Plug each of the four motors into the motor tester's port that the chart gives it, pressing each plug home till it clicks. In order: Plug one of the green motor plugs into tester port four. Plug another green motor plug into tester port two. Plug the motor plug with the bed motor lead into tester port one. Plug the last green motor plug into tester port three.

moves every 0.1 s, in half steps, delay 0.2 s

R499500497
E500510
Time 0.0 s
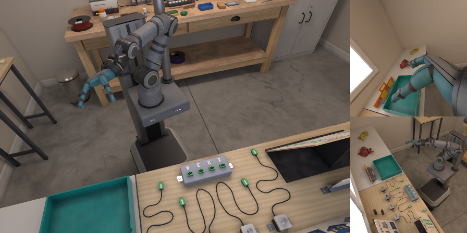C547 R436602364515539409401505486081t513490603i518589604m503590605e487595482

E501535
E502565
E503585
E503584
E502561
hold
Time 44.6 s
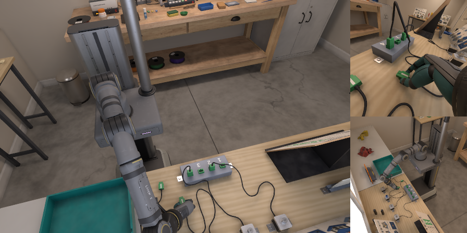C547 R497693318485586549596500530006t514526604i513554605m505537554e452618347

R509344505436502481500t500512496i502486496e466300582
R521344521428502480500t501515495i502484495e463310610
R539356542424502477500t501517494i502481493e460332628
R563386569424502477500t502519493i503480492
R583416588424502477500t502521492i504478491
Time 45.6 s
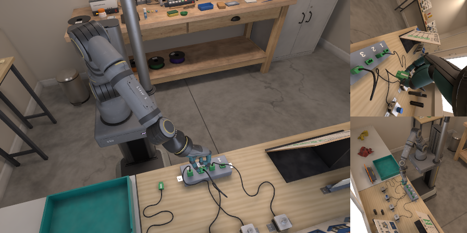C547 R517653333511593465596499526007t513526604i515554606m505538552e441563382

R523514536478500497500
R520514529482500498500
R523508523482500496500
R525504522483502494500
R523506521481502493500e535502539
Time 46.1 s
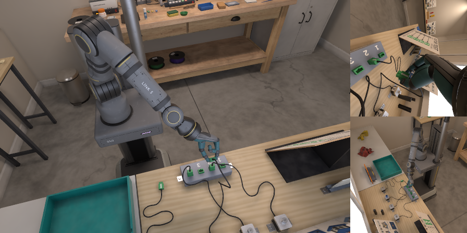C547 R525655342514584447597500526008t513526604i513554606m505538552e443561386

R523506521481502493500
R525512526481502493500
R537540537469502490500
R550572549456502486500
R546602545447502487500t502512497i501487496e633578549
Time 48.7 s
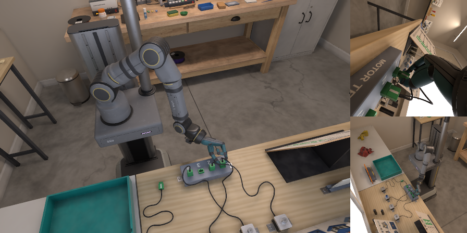C547 R538681353526545415597491525008t513526604i513554606m505538552e480585402

Rt503519493i504479492
Rt504521492i504477491
Rt504521492i504476490
hold
R494506497
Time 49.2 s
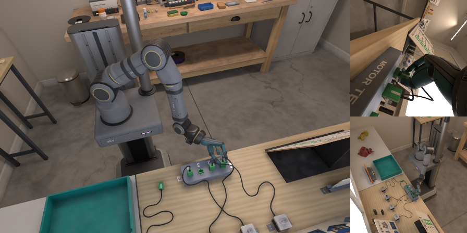C547 R538682354527544414596488524006t512527604i516555606m505538552e482587402

hold
hold
R492510497503500496500t506520492
R488512496505500493500t507525490i502471486
R488518496505500493500t507526489i502470485
R488520496
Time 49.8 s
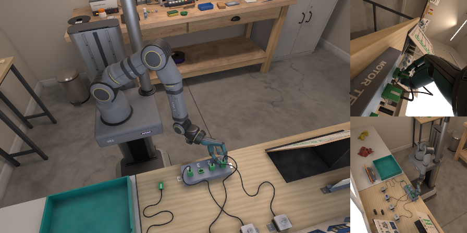C547 R538682353527544414596487524006t512528604i517555606m505538552e482587402

R490522497t507526488i506471486
R490524497
R488526496502500502500t504526488i506470486
R489528494
R491526493
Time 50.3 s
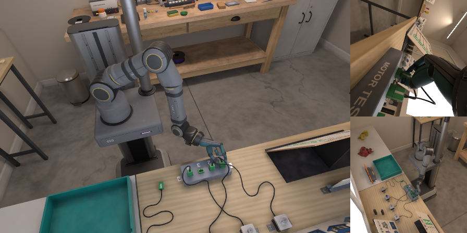C547 R537683353530543415595482524006t512529604i512556606m505538552e483589401

R491524491
hold
hold
hold
R491516493
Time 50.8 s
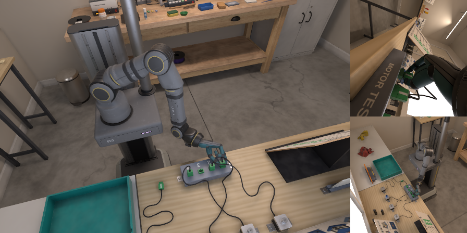C547 R537685353530543415595482525004t506532602i512558606m505538552e484591400

hold
hold
hold
R493518495
hold
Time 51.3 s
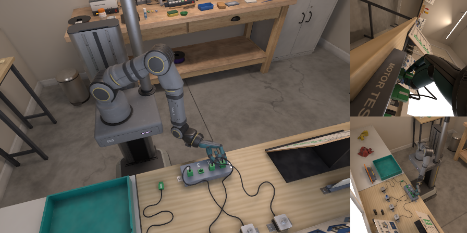C547 R537685353530543415595482525004t506532602i512559606m505538552e484591400

R492520497501502506500
hold
hold
hold
hold
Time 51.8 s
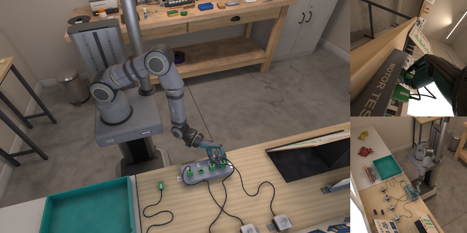C547 R537685353530543415595482524003t505532602i512559606m505538552e484592400

R494510497t505511496i503482495
R496502497503500506500t499500500i500499500
R498498498510500514500t500499500i500501500
R501490496519500521500t501498500i500501500
R503476496524500528500t501498500
R504462499526498530500t501497500i501501499
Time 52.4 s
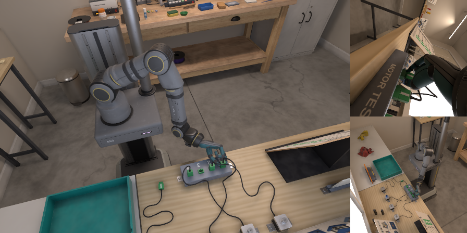C547 R537686353528547416596485524006t504531602i512562606m505538552e483591400

R504450501523498525500t504491501i501502499m500499504
R502448502519498521500t505494502i501498500m500499505
R495460507i500496500m500500505
R490476515507500507500t505499502i500497500m500500507
R484488514t504502501i500493499
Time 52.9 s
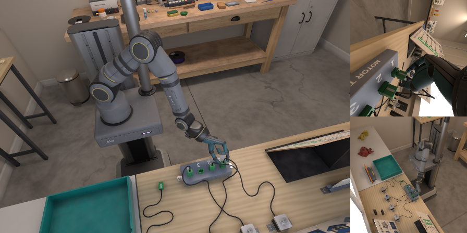C547 R537679354519563425597499523013t509524603i513562606m505537556e474578399

R479496509t503506499i501491498
R476498499t501501500i500497500
R477500493t501504499i501496499
R483502490t501513496i502487496m500500498
R489502488t500502500i500497500m499500500
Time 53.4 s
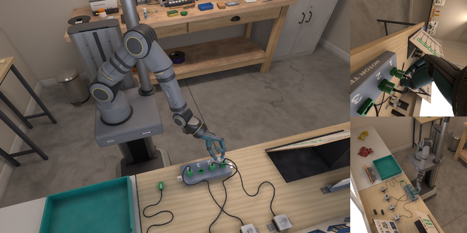C547 R534677356518565426597500523007t513526604i513554605m505537562e471574400

Rt501509497i501490497m500500499
Rt499492502i498508502m500500501
Ri499507502
Rm500500501
Rt500496501
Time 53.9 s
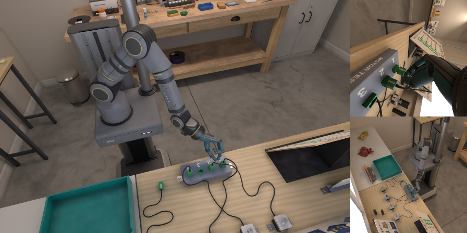C547 R532677354518565426597500523000t513531603i514548604m505537562e470574399

hold
hold
R498498498
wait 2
R501500492
R506500487
R506504487
R505508491
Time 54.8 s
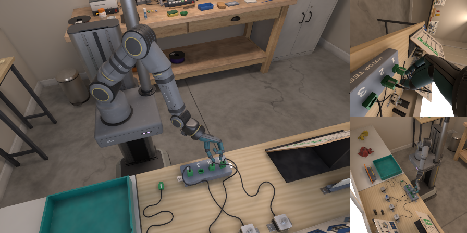C547 R533677354518565426597500523007t513525604i513553605m505537562e470574399

R501510496
R500510500
R498512500
R498514502
R498518502
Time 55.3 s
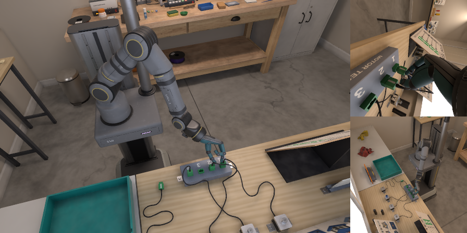C547 R534678353518565426597500523007t513525604i513552605m505537562e471575398

R497520504i499504501
R499522504i499506501
R499524504
Ri499508502
Ri499510502
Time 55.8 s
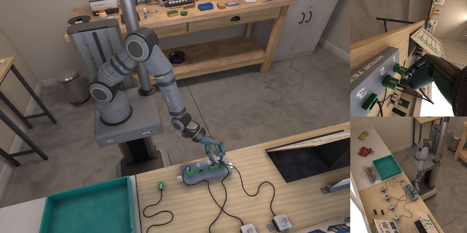C547 R533678353519564425597499523005t513525604i513549604m505537562e472576398

Ri499511503
Ri498512503
Ri498512503
Ri498513503
R500518502i498514503
R500510502i498515503
R500502502i498516503
R500496502
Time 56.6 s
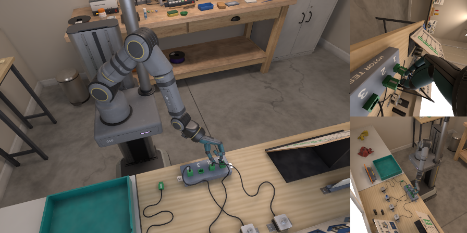C547 R533678353519564425597498523006t513525604i513550604m505537562e472576398

R499492506i498516502
R497490508i499513501
R495490509i500506500
R493492509i501500500
R501496510i501491499
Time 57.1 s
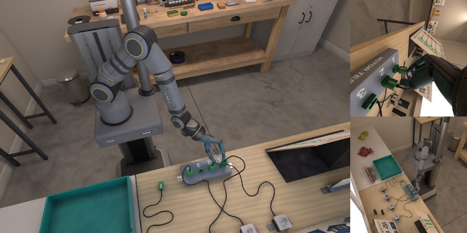C547 R533677354518565426597500523013t513525604i511565607m505537562e471574399

R517498510i501489498
R525500508i500490498
R522500499i500495499
R511500491
hold
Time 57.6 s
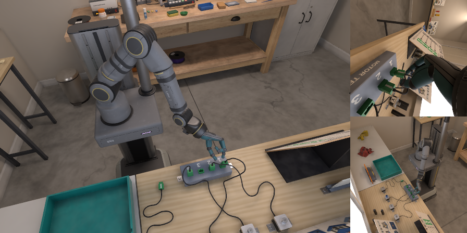C547 R535677356518565426597500523008t513525604i513555605m505537562e471574400

R501500494
hold
hold
hold
R503498494
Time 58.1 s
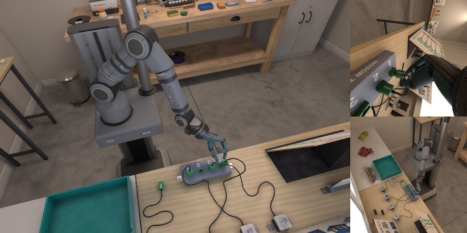C547 R536677355518565426597500523008t513525604i513554605m505537562e471574400

R507500491
R508504489
R505508491
R499510496
R496510497
R494508499
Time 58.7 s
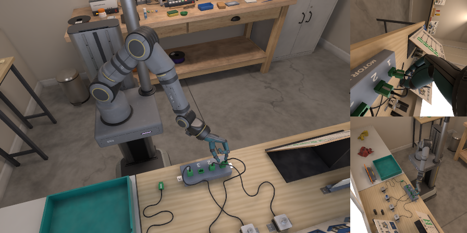C547 R538677354518565426597500523008t513525604i513554605m505537562e472575399

R492510499i500498500
R492512497
R490512497i501495499
R490514497i501493499
R490516497i501492499
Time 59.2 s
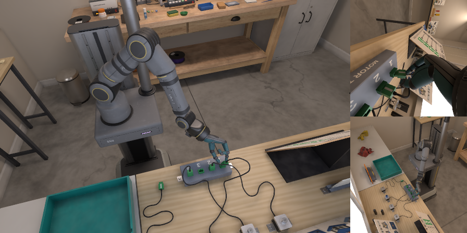C547 R537679354518565426597499523010t513525604i512558606m505537562e473576399

R488518496i502490498
R488518496i502488498
Ri502487497
Ri503485497
R489516494i503484496
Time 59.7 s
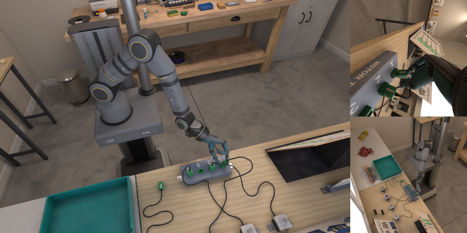C547 R537679354519564426597498524011t513525604i512561606m505537562e474577399

Ri503482496
Ri503481495
Ri503480495
Rt500498500i503481495
R489512494i504480494
R491510495t500496500i504482494
R491508495i504482494
R491506495t500496500i503484495
